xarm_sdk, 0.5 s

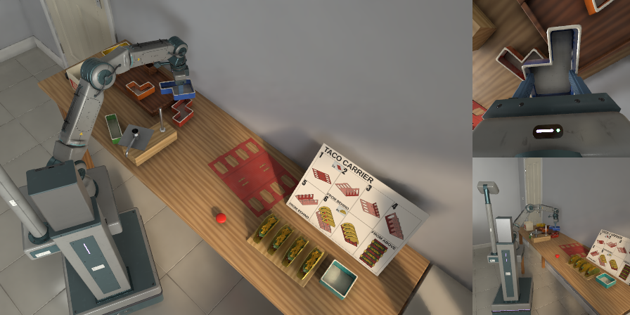R 361 -528 106, 0 1 -100, 99 -10 0, 70. Base. Camera -891 -207 1300, 53 -28 -80, -38 -92 7
arm.set_servo_cartesian([360.6, -528.3, 106.2, 179.8, -0.3, 84.0])
arm.set_gripper_position(545)
base.move(0.0, 0.0, 0.0)

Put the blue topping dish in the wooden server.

arm.set_servo_cartesian([439.6, -504.3, 101.9, 180.1, -0.3, 38.1])
arm.set_gripper_position(588)
